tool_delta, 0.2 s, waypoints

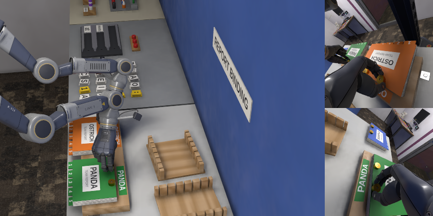R -193 1204 1335, 0 100 -1, -20 -1 -98, 19, tips 15 29 124, 24 62 126, 7 63 126, -10 43 56, -22 42 51. L -229 1205 1593, 1 100 -1, 52 0 85, 18, tips 16 -31 124, 24 -63 125, 6 -64 125, -10 -43 56, -22 -42 51. Base. Camera 2135, 0 58 81, 100 0 0

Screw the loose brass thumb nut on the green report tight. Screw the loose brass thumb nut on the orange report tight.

R500501500500500492504t500497500i500503500m500503500r500500500l501500500 L501500500500501491505t499503500i500497500m500497500r500500500l501501501 B500500500
